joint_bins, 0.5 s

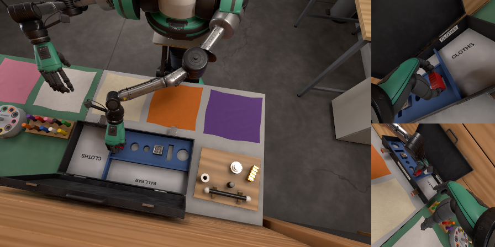R joints 5 72 32 119 88 -87 -2, 424 -371 1060, 0 0 -100, 91 42 0, 96, tips 15 -12 123, 21 106 124, 4 106 125, -13 107 122, -28 104 102. L joints 87 -18 -87 42 43 -69 67, 610 -180 880, 1 0 -100, -100 1 -1, 44, tips 15 -17 124, 24 -76 125, 7 -76 125, -10 -43 56, -22 -42 51. Torso joints 234. Base. Camera 774 134 1687, -35 -4 -94, -16 99 1

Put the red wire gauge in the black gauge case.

128 128 128 128 128 128 128 255 128 128 128 128 128 128 128 128 128 128 128 128 128 128 128 124 126 126 122 125 133 128 78 128 128 128 128 128 128 128 128 128 128 128 128 128 128 128 128 128 128 128
